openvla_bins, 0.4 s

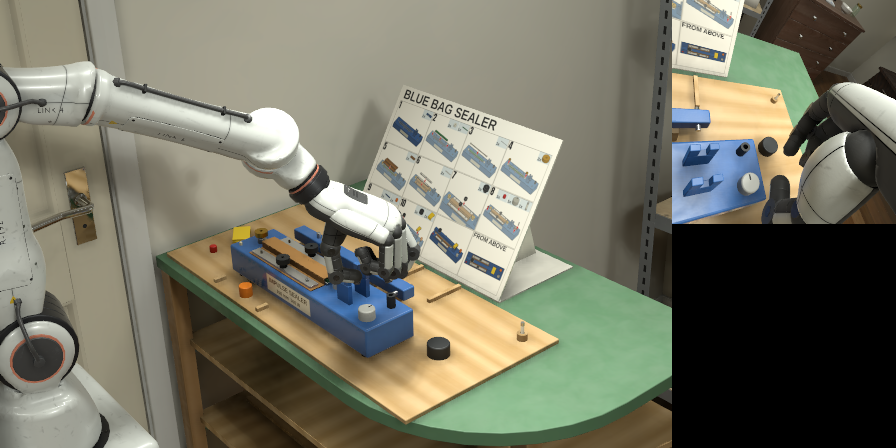R 57 94 1661, 8 89 44, 100 -7 -5, 15, tips 24 41 154, 24 93 157, 9 62 106, -14 57 94, -30 56 84. Base. Camera 960, -5 -90 -44

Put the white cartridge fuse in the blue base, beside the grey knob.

164 125 130 128 132 130 18 128 130 128 128 124 127 128 128 128 128 128 128 128 128 128 128 128 128
